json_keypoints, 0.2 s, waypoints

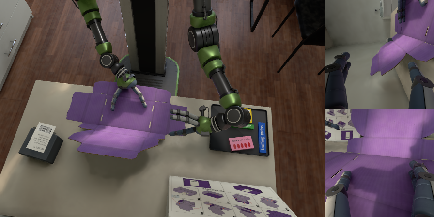R 456 7 16, 94 23 -23, 25 -97 7, 126, tips 0 -75 146, 12 74 147, -12 74 147. L 575 217 173, 9 -100 -3, 17 5 -98, 126, tips 0 75 146, 12 -74 147, -12 -74 147. Base. Camera 879 194 1034, -39 -3 -92, -12 99 2
{"right": {"points": [342.5, -20.5, 44.4, 437.4, 77.7, 11.5, 474.3, -63.3, 21.2], "thumb": [0.0, -75.1, 145.5], "index": [11.5, 73.7, 146.7], "middle": [-11.5, 74.3, 146.6]}, "left": {"points": [564.9, 336.7, 176.9, 587.8, 220.5, 101.2, 562.7, 213.8, 245.0], "thumb": [0.0, 74.8, 145.7], "index": [11.5, -74.1, 146.5], "middle": [-11.5, -74.1, 146.5]}, "base": [0.0, 0.0, 0.000]}

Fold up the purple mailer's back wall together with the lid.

{"right": {"points": [338.5, -21.9, 52.1, 431.6, 76.9, 16.0, 470.2, -63.6, 26.7], "thumb": [0.0, -79.1, 142.9], "index": [11.5, 73.6, 146.8], "middle": [-11.5, 62.3, 150.6]}, "left": {"points": [565.2, 336.7, 191.7, 587.8, 220.4, 116.2, 562.8, 214.0, 260.0], "thumb": [0.0, 75.8, 145.6]}, "base": [-0.3, -0.5, 0.000]}
